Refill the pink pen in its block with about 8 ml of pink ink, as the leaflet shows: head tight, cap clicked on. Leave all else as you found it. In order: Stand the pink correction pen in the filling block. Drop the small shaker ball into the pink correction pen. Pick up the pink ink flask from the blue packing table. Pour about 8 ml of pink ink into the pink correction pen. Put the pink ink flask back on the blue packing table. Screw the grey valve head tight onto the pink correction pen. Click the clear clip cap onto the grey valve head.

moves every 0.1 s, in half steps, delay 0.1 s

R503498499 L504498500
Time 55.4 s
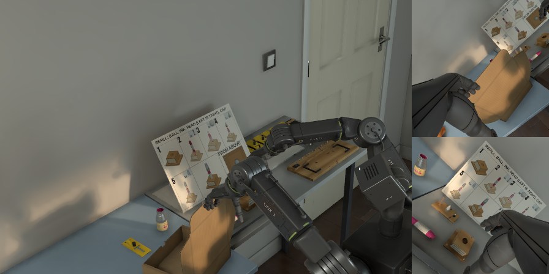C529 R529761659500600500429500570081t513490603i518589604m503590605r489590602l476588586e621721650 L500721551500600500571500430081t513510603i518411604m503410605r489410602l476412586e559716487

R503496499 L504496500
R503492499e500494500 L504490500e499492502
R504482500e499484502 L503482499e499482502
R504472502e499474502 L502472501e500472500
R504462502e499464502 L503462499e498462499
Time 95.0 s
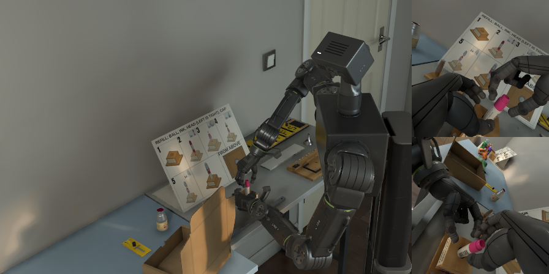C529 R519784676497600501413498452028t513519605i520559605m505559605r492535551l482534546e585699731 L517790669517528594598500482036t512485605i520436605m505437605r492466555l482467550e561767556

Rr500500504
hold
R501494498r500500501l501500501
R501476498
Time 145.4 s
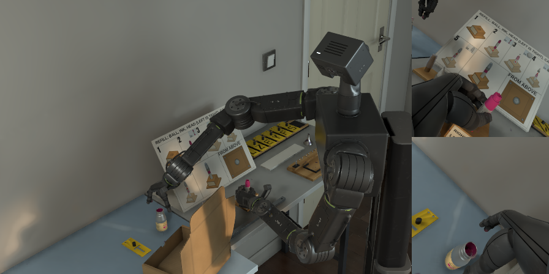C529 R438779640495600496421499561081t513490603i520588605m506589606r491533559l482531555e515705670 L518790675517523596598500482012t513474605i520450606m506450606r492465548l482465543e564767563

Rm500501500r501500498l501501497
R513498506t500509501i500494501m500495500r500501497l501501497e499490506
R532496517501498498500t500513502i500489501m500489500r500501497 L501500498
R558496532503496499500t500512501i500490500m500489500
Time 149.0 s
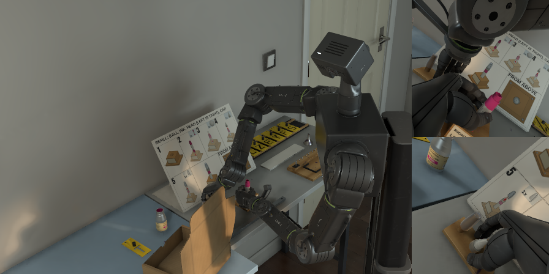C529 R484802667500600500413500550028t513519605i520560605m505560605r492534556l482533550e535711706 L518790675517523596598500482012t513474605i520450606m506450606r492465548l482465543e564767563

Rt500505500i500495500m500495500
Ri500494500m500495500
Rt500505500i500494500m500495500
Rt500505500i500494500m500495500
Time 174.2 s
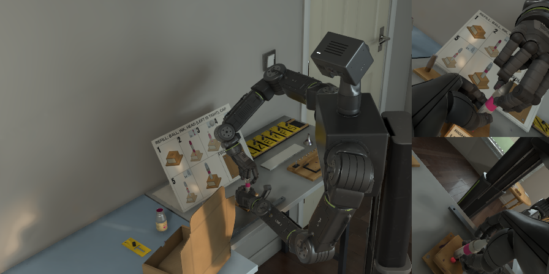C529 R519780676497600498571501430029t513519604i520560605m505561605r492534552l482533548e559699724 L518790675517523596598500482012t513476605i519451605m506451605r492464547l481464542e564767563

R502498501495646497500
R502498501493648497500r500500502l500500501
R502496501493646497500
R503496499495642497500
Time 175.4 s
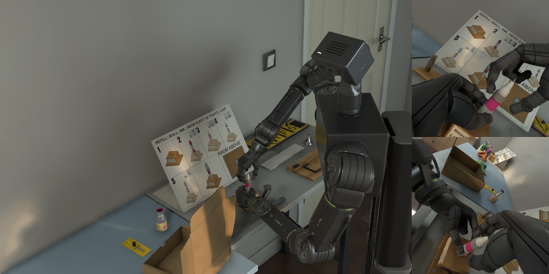C529 R520780677499600498407498463030t512518604i520561605m505561605r492534555l482533550e588699731 L518790675517523596598500482012t513476605i519451605m506451605r492464547l481464542e564767563

R495494496495634502500e411520491
R497494496497644501500
R498494499499626502500
R501494498502584501500e407516476
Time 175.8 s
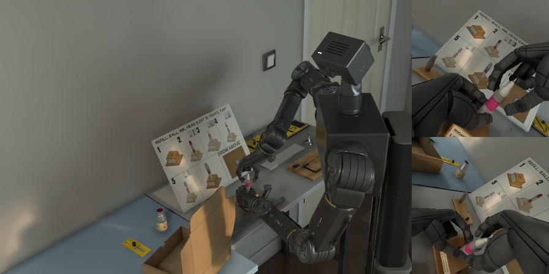C529 R520780677498600496406499533030t512518604i520561605m505561605r492534555l482533550e574702729 L518790675517523596598500482012t513476605i519451605m506451605r492464547l481464542e564767563

R503496499502544501500
hold
hold
hold
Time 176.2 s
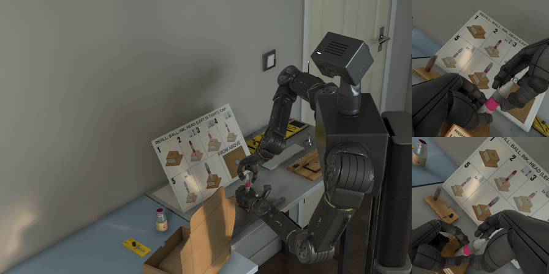C529 R520780677496600497418499557030t512518604i520561605m505561605r492534555l482533550e567703727 L518790675517523596598500482012t513476605i519451605m506451605r492464547l481464542e564767563

hold
hold
hold
hold
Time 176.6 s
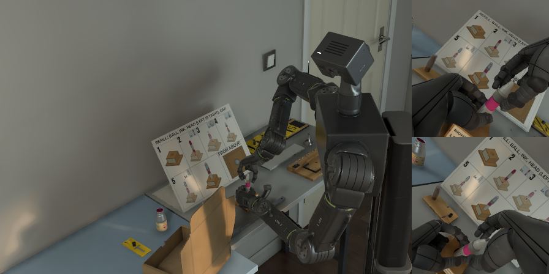C529 R520780677496600497418499558030t512518604i520561605m505561605r492534555l482533550e567703727 L518790675517523596598500482012t513476605i519451605m506451605r492464547l481464542e564767563

hold
hold
hold
hold
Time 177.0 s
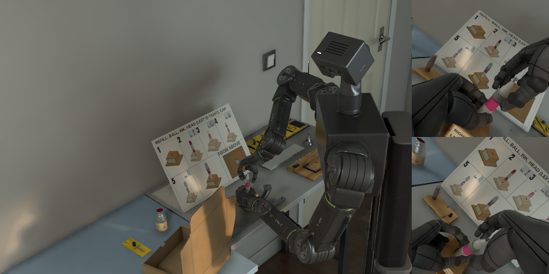C529 R520780677496600497418499558030t512518604i520561605m505561605r492534555l482533550e567703727 L518790675517523596598500482012t513475605i519451605m506451605r492464547l481464542e564767563

Rt500505500i500496500m500495500
R504500497e493496497
R504502497502500501500i500496500m500495500e485492495
Rt500504500i500496500m500495500e480486495
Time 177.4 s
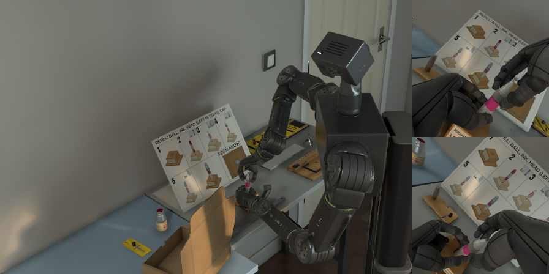C529 R520780677496600497418498558022t513522604i520557605m505556605r492534555l482533550e566703727 L518790675517523596598500482012t513475605i519451605m506451605r492464547l481464542e564767563

Rt500504500i500496500m500495500
Ri500496500m500495500
Rt500504500i500496500m500495500
Rt500500499i500501500m500499500
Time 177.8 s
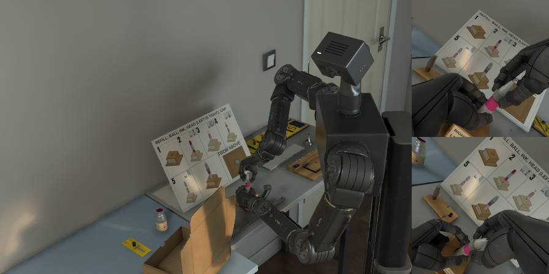C529 R520780677496600498418498558015t513525605i520553605m505551606r492534555l482533550e564701726 L518790675517523596598500482012t513476605i519451605m506451605r492464547l481464542e564767563

Rt501510497i499496499m500496498r500500499l501500499
Rt502521492i498491497m500491495r500500498l501500498
Rt503527488i498487495m499487493r500500497
Rt503525489i498486495l500500498
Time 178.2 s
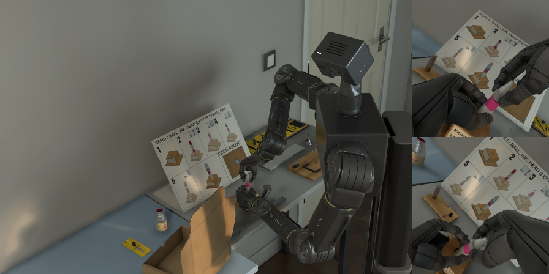C529 R520780677496600498418498558010t512528603i520553605m505550605r492534553l483533548e564701726 L518790675517523596598500482012t513475605i519451606m506451605r492464547l481464542e564767563

Rr500500498l500500498
Rr500500498l500500498
Ri497486495r500500498l500500498
R502498496500492500500t503520492i497488495m502491495r500500498 Lt502474489i498513495m498512494
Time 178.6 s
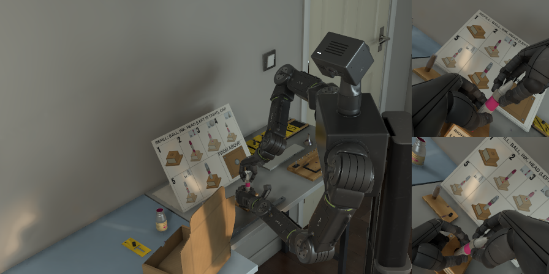C529 R520780677496600498418498558009t512529603i521553605m503549605r492534551l482533546e564701726 L518790675517523596598500482012t513475605i519451606m506451605r492464547l481464542e564767563

R502498496502456501500t503516494i498489496m502493496r500500498l500501498e562504518 Lt503470487i498515494m498514493
R502498496504412502500m501493497r500501498 Lt503469487
R504498500505378503500l500501498
R505500503505362504500t502519493i497488496m500491497
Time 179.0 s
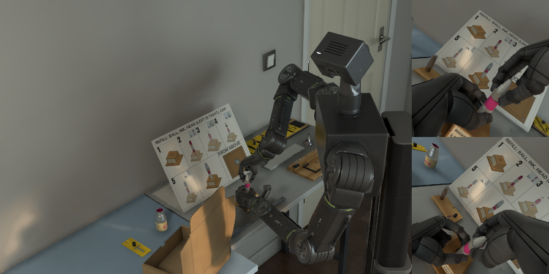C529 R520780676497600498406498534010t513528604i521553605m505549604r492534549l482534544e576701730 L518790675517523596598500482011t513475605i521451606m506451605r492464547l481464542e564767563

R504500502505370504500t502522491i497486495m500490495r499501499l500501499
R502498501502382505500t502524489i497485494m499489494 Lt503468486m498515493
R500498500502396505500m499490495
R498498499502406505500r500501499
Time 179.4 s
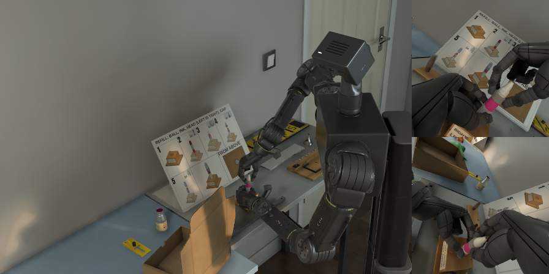C529 R520781677498600499406498465009t513529603i520554605m505548604r491535548l482535543e588698731 L518790675517523596598500482011t512476605i521453605m502452605r492464547l481464542e564767563

R497498501501412507500t502522490i497483494
R498496499500414504500
R498498499501408503500
R499498497501392503500
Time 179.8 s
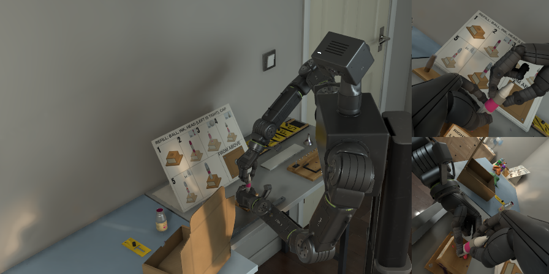C529 R520781677497600500434498425009t514530603i520554605m505549605r492536547l482535543e586698731 L518790675517523596598501482011t512476605i521453605m500452605r492464547l481464542e564767563

R499496493501374503500
R499496493501362503500t499522491i497482493
R502496492501354503500
R502496492504352502500
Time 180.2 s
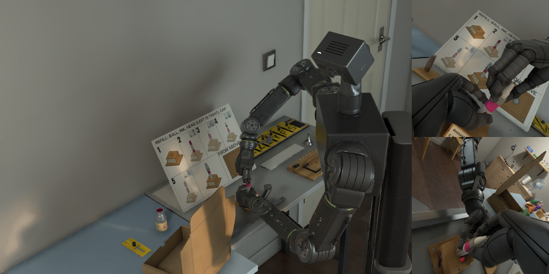C529 R519781677496600500496499400010t514529603i519554605m505549605r492536547l482535543e573699729 L518790675517523596598501482011t512476605i521453605m500452605r492464547l481464542e564767563

R503498495504352502500e385500463
R503498495505352503500
R502496496506370501500
R503496499504412500500
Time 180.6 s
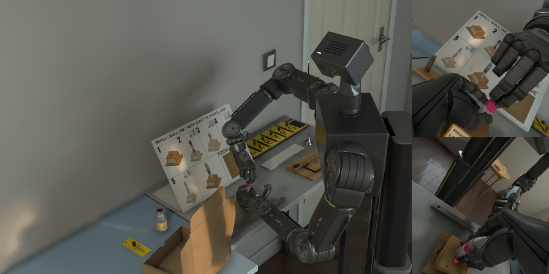C529 R519781676495600498570502428009t515529604i518554605m505546604r492536547l482535543e556700723 L518790675517523596598501482011t513476605i521453605m500453605r492464547l481464542e564767563

R503496499503454499500t498524489m500495497
hold
Rt495524489m500498499
hold
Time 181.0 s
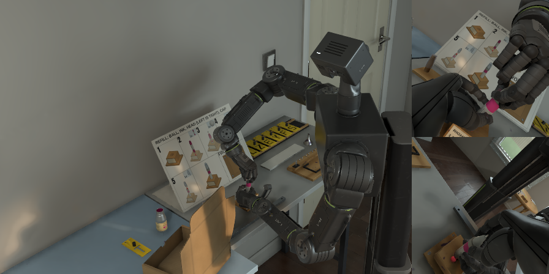C529 R519780676496600497587502451008t516529604i518554605m505544603r492536547l482535543e552700721 L518790675517523596598501483011t513477606i521453605m500453604r492464547l481464542e564767563

hold
hold
Rt495524489
hold
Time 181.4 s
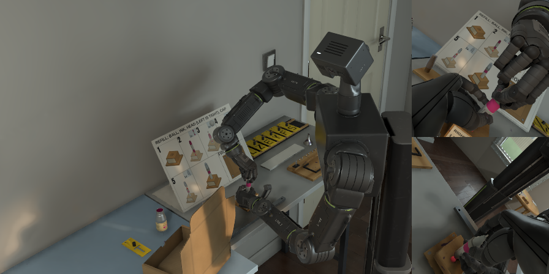C529 R519780676496600498588502452008t515529604i518554605m504544603r492536547l482535543e552700721 L518790675517523596598501482011t513477606i521453605m500453605r492464547l481464542e564767563

hold
hold
Rt495523489
hold
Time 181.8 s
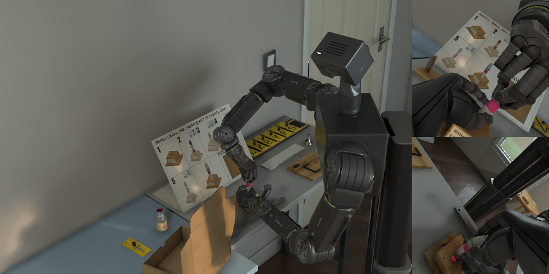C529 R519780676496600498588502452008t514529604i518554605m504545603r492536547l482535543e552700721 L518790675517523596598501482011t513477606i521453605m500453605r492464547l481464542e564767563

hold
hold
hold
Rt503526488i499484495m500491495
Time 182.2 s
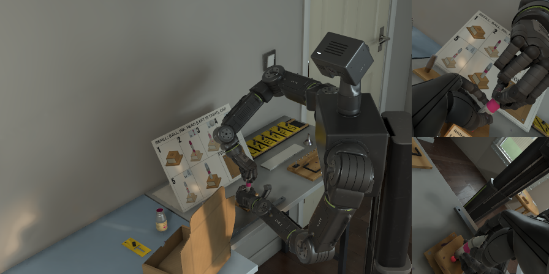C529 R519780676496600498588502452008t513529604i518554605m504545603r492536547l482535543e552700721 L518790675517523596598501482011t513477606i521453605m500453605r492464547l481464542e564767563

hold
hold
hold
hold
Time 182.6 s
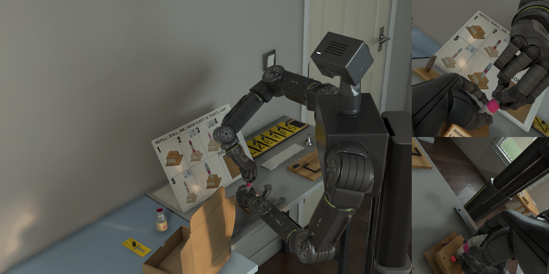C529 R519780676496600498588502452007t516529604i518554606m505543603r492536547l482535543e552700721 L518790675517523596598501482011t512477606i521453605m500453605r492464547l481464542e564767563

hold
hold
Ri499483494m500495498
Ri499482493m500499500
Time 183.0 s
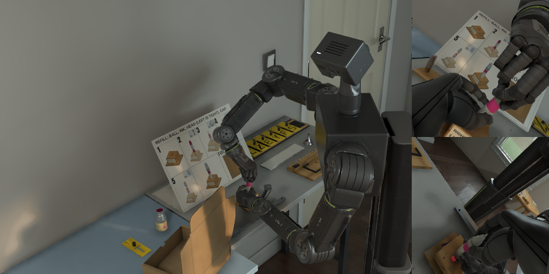C529 R519780676496600498588502452005t516530604i519555606m505539601r492536547l482535543e552700721 L518790675517523596598501482011t512477606i521453605m500453605r492464547l481464542e564767563

hold
L502500496501500498500
hold
Rm500501500
